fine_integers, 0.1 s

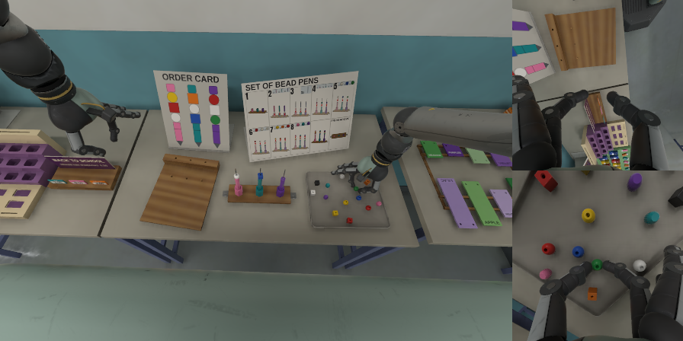R 511 -357 27, -14 13 -98, 71 71 -1, 14, tips 0 -17 144, 23 95 135, 0 15 146, -23 96 135. L 447 376 334, 0 -1 -100, -95 30 0, 27, tips 0 23 144, 23 -100 131, 0 -22 146, -23 -102 129. Base. Head 2 59. Camera 124 3 762, 52 2 -86, 4 -100 0
51110,-35671,2650,-11388,-27367,-943,1375,0,-1683,14450,2303,9549,13480,0,1462,14640,-2303,9567,13468,44665,37620,33375,18593,-25284,106,2710,0,2310,14433,2303,-10017,13138,0,-2171,14630,-2303,-10240,12913,0,0,0,351,10233

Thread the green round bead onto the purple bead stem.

50985,-34573,5664,-11745,-27214,-970,0,0,-1454,14389,2303,9149,13780,0,1112,14539,-2303,9067,13768,44633,37625,33392,18594,-25287,109,2730,0,2322,14428,2303,-10260,12902,0,-2173,14633,-2303,-10246,12906,2,7,5,344,10229
